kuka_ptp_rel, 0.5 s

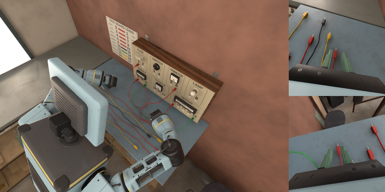R joints 124 23 -123 89 -98 98 -26, 532 -278 51, 0 -66 -75, -100 1 -1, 28. L joints 120 44 -120 89 64 -98 138, 539 442 49, 1 71 -71, 100 0 1, 28. Torso joints 435. Base. Camera 113 -419 1099, 44 40 -81, 68 -74 0

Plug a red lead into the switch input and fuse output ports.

R: PTP_REL {A1 -3.24, A2 -0.03, A3 -0.75, A4 -1.28, A5 -1.64, A6 -2.57, A7 1.16}
L: PTP_REL {A1 -3.48, A2 0.37, A3 -0.04, A4 -1.66, A5 -1.76, A6 3.11, A7 0.53}
